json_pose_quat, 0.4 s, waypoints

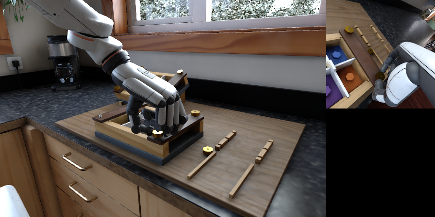R 475 -15 88, 0 0 -100, 57 -83 0, 10, tips 24 45 155, 25 90 157, 9 62 105, -14 57 94, -30 55 84. Base. Camera 146 -382 334, 65 68 -33, 71 -70 -3
{"arm": {"position": [0.475, -0.015, 0.088], "rotation": [0.002, -0.955, -0.296, 0.000], "gripper": 0.010, "thumb": [0.024, 0.045, 0.155], "index": [0.025, 0.090, 0.157], "middle": [0.009, 0.062, 0.105], "ring": [-0.014, 0.057, 0.094], "little": [-0.030, 0.055, 0.084]}, "base": [0.000, 0.000, 0.000]}

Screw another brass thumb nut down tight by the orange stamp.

{"arm": {"position": [0.475, -0.013, 0.088], "rotation": [0.002, -0.998, -0.058, -0.001], "gripper": 0.000, "thumb": [0.026, 0.066, 0.144], "index": [0.029, 0.067, 0.145], "middle": [0.009, 0.061, 0.100], "ring": [-0.014, 0.057, 0.090], "little": [-0.029, 0.056, 0.080]}}
